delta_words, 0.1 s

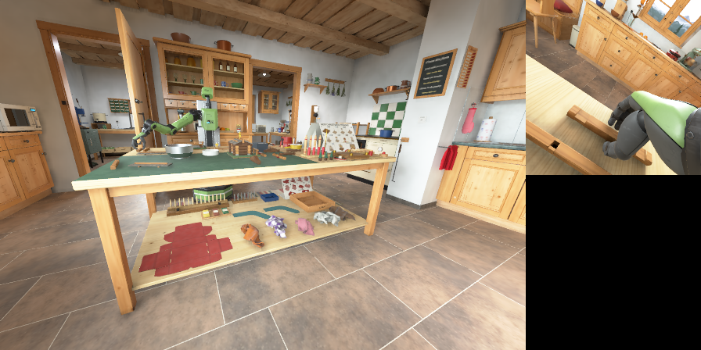R -1025 210 1475, 4 100 -2, -92 3 -39, 30, tips 15 24 124, 23 70 125, 6 70 125, -10 40 65. Base. Camera 988, 1 27 96, 100 -2 0

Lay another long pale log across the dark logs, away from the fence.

R right 1 down 1 tipaway 0 open 4t500498500i500501500m500501500r500500501 B500500500
